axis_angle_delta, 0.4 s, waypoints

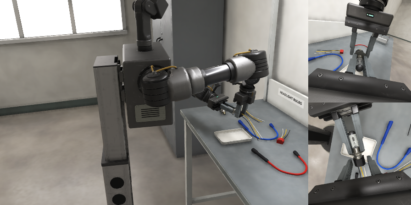R 502 80 147, -12 16 -98, 82 57 -1, 44. L 477 116 153, 57 -80 -21, -82 -58 0, 18. Base. Camera -18 -1238 763, 7 93 -37, 99 -10 -5

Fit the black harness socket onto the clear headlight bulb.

right position: 0.0 0.0 0.0; rotation: 0.81 0.54 0.24 0.1; gripper: 0.4
left position: 0.0 0.0 0.0; gripper: 0.0
base: 0.0 0.0 0.0
